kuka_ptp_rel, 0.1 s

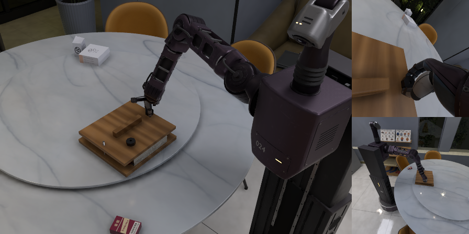R joints 44 102 -111 93 45 -45 145, 103 -630 85, 1 0 -100, -42 -91 0, 26, tips 12 20 104, 21 58 105, 4 59 105, -8 36 47, -18 35 42. Torso joints 754. Base. Camera 690 395 1020, -45 -63 -63, -83 56 2

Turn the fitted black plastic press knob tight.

PTP_REL {A1 0.24, A2 -0.31, A3 0.88, A4 -0.44, A5 3.58, A6 -2.02, A7 0.02}
GRIP(10.9)
SET_thumb({thumb_x 0.0, thumb_y 2.0, thumb_z -1.9})
SET_index({index_x -0.1, index_y -1.1, index_z -1.0})
SET_middle({middle_x -0.7, middle_y -1.5, middle_z -0.2})
